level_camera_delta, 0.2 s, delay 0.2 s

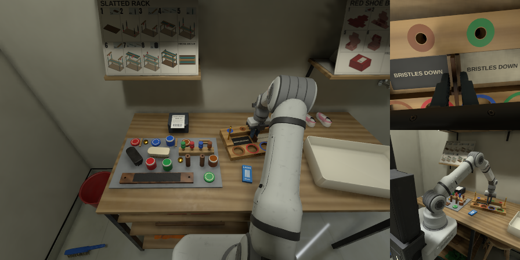R 331 681 665, 0 100 0, 98 0 20, 16. Base. Head 0 44. Camera 733, 0 69 72, 100 0 0

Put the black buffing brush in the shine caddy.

R496456499 B500500500
